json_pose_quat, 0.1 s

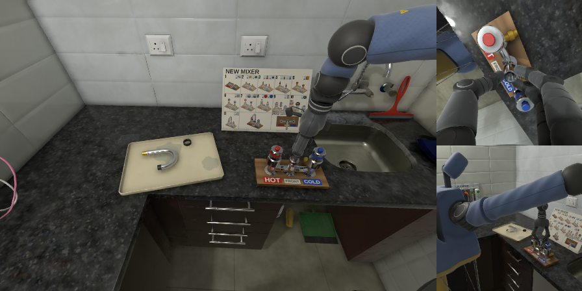R 571 -346 140, 3 1 -100, 77 -64 1, 16, tips 0 -20 176, 15 19 178, -15 17 178. Base. Head -6 44. Camera 137 -16 619, 71 -7 -70, -10 -99 0
{"arm": {"position": [0.571, -0.346, 0.140], "rotation": [0.001, -0.904, -0.427, -0.015], "gripper": 0.016, "thumb": [0.000, -0.020, 0.176], "index": [0.015, 0.019, 0.178], "middle": [-0.015, 0.017, 0.178]}, "base": [0.000, 0.000, 0.000], "head": [-0.102, 0.766]}

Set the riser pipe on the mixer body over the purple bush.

{"arm": {"position": [0.571, -0.346, 0.139], "rotation": [0.000, -0.929, -0.371, -0.015], "gripper": 0.001, "thumb": [0.000, -0.007, 0.171], "index": [0.015, 0.008, 0.174], "middle": [-0.015, 0.007, 0.174]}, "head": [-0.100, 0.766]}
